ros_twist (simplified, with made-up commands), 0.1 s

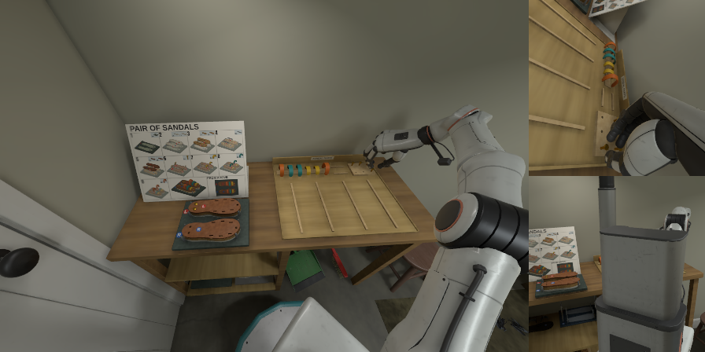R 756 242 867, 26 7 -96, -30 95 -1, 13, tips 21 49 176, 34 83 178, 9 84 178, -14 57 94, -31 56 84. Base. Head 43 46. Camera 1 212 1389, 51 47 -72, 68 -73 0

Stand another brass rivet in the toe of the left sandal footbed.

twist: {linear: {x: -0.004, y: -0.005, z: -0.041}, angular: {x: 0.05, y: -0.05, z: -0.09}}
gripper: {position: 0.014}
thumb: {thumb_x: 0.000, thumb_y: 0.000, thumb_z: 0.000}
index: {index_x: 0.000, index_y: 0.000, index_z: 0.000}
middle: {middle_x: 0.000, middle_y: 0.000, middle_z: 0.000}
ring: {ring_x: 0.000, ring_y: 0.000, ring_z: 0.000}
little: {little_x: 0.000, little_y: 0.000, little_z: 0.000}
cmd_vel: {linear: {x: 0.000, y: 0.000}, angular: {z: 0.00}}
head: {pan: 0.00, tilt: 0.00}
